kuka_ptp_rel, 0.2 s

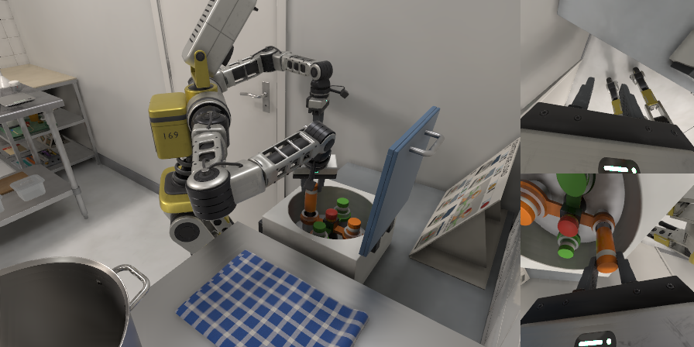R joints 89 98 -81 128 -68 79 -47, 306 -313 196, 10 39 -91, -97 25 0, 32. L joints 103 19 -94 89 103 -90 33, 450 40 216, 0 0 -100, -59 -81 0, 46. Torso joints 400. Base. Camera 21 -1068 714, 16 85 -51, 98 -20 -3

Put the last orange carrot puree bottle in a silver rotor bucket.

R: PTP_REL {A1 -1.59, A2 0.56, A3 -1.51, A4 0.76, A5 -1.71, A6 -2.97, A7 -0.91}
R: GRIP(0.4)
